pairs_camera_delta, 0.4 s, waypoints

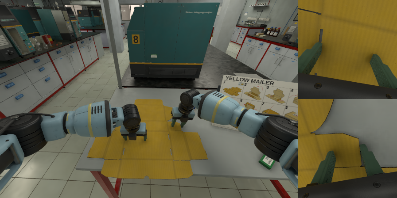R 167 152 675, -13 76 63, 99 7 12, 46. L -71 205 605, 0 67 74, 100 2 -2, 90. Base. Camera 1393, 0 -80 -60

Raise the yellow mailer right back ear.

R: position x=-2 y=-10 z=-9 rotation rx=+10.3 ry=-6.1 rz=+9.9 grip=-1 | L: position x=+0 y=+11 z=+8 rotation rx=-0.2 ry=+0.0 rz=+0.0 | base forward=+0 left=+0 turn_left=+0.0
